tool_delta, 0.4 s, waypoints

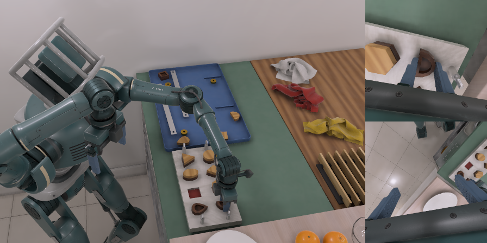R -195 796 728, 0 100 0, 47 0 88, 110. L 157 1196 850, 0 100 0, 18 0 -98, 32. Base. Camera 1239, 0 68 73, 100 0 0

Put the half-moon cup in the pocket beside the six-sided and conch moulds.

R500500500 L500500501500500500513 B500500500
